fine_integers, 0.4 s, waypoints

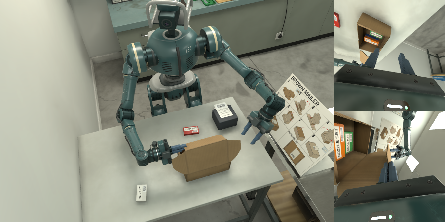R 544 -100 196, 0 100 1, -55 0 84, 2. L 602 205 225, 17 -54 -82, 97 26 2, 54. Base. Camera 1217 -277 1284, -64 11 -76, 25 96 -8
54357,-9967,19646,-5619,18868,18978,205,60217,20496,22533,15949,20666,-4703,5423,0,0,0

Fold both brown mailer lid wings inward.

55882,-9956,18078,-8979,16028,15923,292,60275,20500,22504,15948,20666,-4707,5423,16,10,6
